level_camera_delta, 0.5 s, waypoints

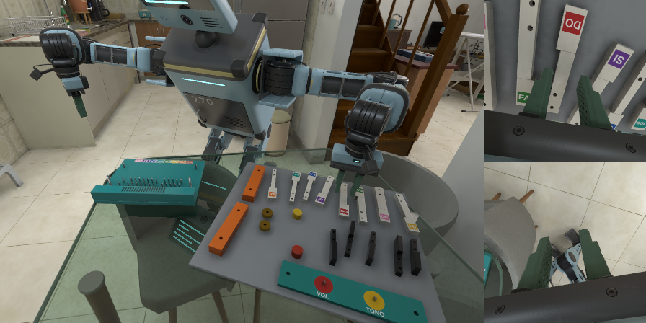R -547 343 815, 0 100 1, -61 0 79, 32. L 289 427 521, 0 100 1, -94 0 33, 29. Base. Camera 479, 1 55 83, 100 -2 0

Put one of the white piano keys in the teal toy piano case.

R500500500 L503527498500501500500 B500500500
